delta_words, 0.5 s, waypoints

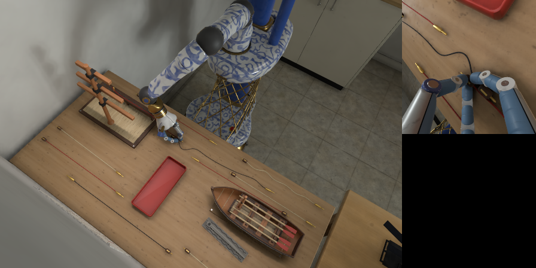R -39 1138 581, 48 82 -32, -68 57 45, 8, tips 0 -11 146, 12 4 145, -12 3 145. Base. Camera 1152, 5 88 47, 100 -6 0

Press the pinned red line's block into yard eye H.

R right 1 up 14 near 1 tipaway 0 close 8t500510495i485495494m514495494
